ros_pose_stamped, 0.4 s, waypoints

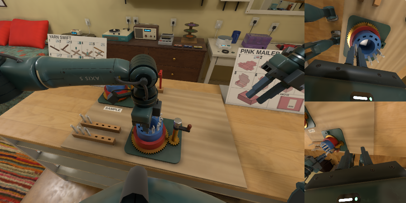R 385 -367 245, 5 38 -92, -24 -89 -38, 34. L 371 -14 156, 2 -1 -100, 95 -30 2, 9. Base. Head -6 43. Camera 111 -8 510, 73 -7 -68, -10 -100 0
right_pose: {position: {x: 0.3849, y: -0.3671, z: 0.2448}, orientation: {x: -0.973, y: 0.123, z: -0.003, w: 0.197}}
right_gripper: {position: 0.0341}
left_pose: {position: {x: 0.3712, y: -0.0144, z: 0.1557}, orientation: {x: 0.805, y: 0.593, z: 0.006, w: 0.008}}
left_gripper: {position: 0.0092}
base: {forward: 0.0000, left: 0.0000, turn_left: 0.000}
head: {pan: -0.099, tilt: 0.749}

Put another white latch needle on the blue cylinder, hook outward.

right_pose: {position: {x: 0.3851, y: -0.3674, z: 0.2448}, orientation: {x: -0.973, y: 0.121, z: -0.002, w: 0.197}}
left_pose: {position: {x: 0.3713, y: -0.0144, z: 0.1325}, orientation: {x: 0.805, y: 0.593, z: 0.006, w: 0.008}}
left_gripper: {position: 0.0002}
base: {forward: -0.0005, left: -0.0001, turn_left: 0.000}
head: {pan: -0.097, tilt: 0.750}
